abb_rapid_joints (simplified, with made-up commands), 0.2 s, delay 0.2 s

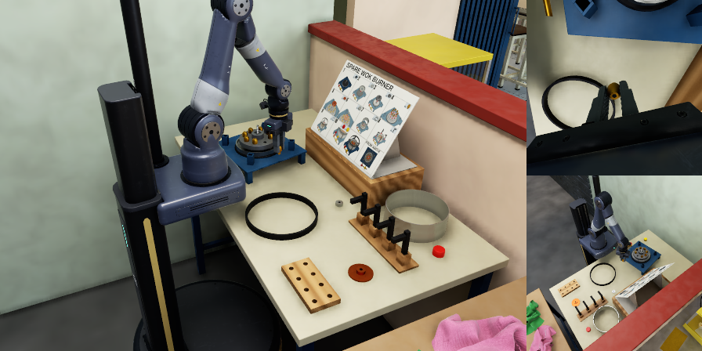R joints -9 27 119 -1 35 74, 357 45 159, 0 -2 -100, 90 44 -1, 19. Torso joints 583. Base. Camera -369 -1248 965, 39 76 -53, 88 -47 -2
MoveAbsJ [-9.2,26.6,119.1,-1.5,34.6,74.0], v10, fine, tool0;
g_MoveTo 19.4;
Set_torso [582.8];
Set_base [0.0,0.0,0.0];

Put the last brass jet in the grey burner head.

MoveAbsJ [-24.9,29.2,110.5,-0.5,40.5,86.6], v400, fine, tool0;
g_MoveTo 0.4;
Set_base [0.1,0.0,0.0];
